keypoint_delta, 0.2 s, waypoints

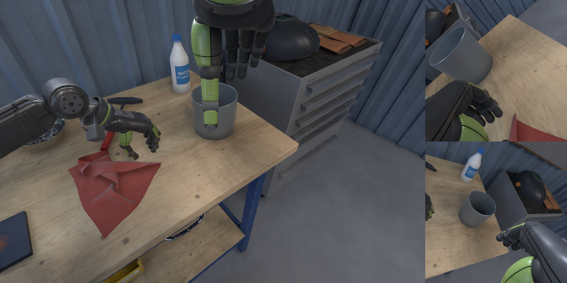R 7 155 256, 0 100 0, 15 0 99, 96, tips 15 -12 123, 21 106 124, 4 106 125, -13 107 122, -28 104 102. L -180 427 414, 1 100 1, -82 1 -58, 32, tips 15 -23 124, 21 -70 125, 4 -71 125, -12 -71 121, -27 -73 109. Camera 502, 0 69 73, 100 0 0

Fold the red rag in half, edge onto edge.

R500500501500500499500500499 L505506503503501489498501509t500501500i500499500m500499500r500500500l500500500
